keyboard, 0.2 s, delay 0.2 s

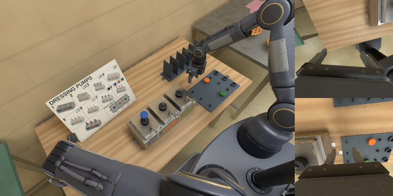R 238 765 636, 0 100 -1, 76 0 65, 51. L -207 602 89, 0 100 0, 94 0 34, 110. Base. Camera 906, -4 83 55, 100 5 0

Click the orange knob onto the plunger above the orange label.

R> d35 f23 w29
